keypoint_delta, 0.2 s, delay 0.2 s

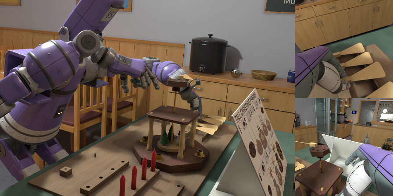R -6 208 935, 32 83 45, 94 -22 -25, 59, tips 15 -4 124, 15 97 125, 6 43 75, -10 41 66. L 272 427 1363, 30 92 -26, -45 -11 -89, 0, tips 15 -36 125, 16 -59 126, 7 -44 71, -10 -40 63. Base. Camera 485, 2 25 97, 100 -6 0

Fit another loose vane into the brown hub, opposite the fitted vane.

R500500500496501501504499499t501500500i500500500m500500500r500500500 L513463494487500490487499479t501495499i501506498m500500498r500499498 B500500500
